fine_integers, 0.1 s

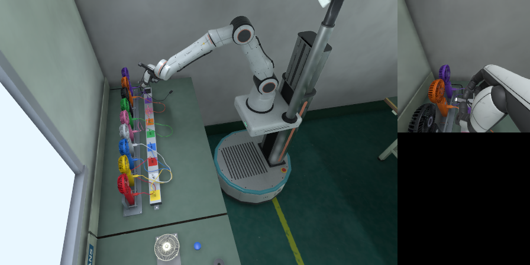R 743 -234 223, 59 -14 -80, -26 -97 -2, 0, tips 26 54 153, 27 82 157, 10 64 89, -15 61 79, -31 60 72. Base. Camera 688 956 1137, -15 -62 -77, -97 25 -1
74272,-23377,22312,28911,-3858,9773,0,2576,5441,15332,2662,8219,15657,952,6397,8866,-1465,6136,7919,-3128,5973,7212,0,0,0

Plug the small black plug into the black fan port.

76298,-21963,17653,29287,-3523,9173,0,2791,6744,14730,2858,6855,14954,951,6414,8879,-1460,6141,7902,-3055,5965,7211,4,15,0
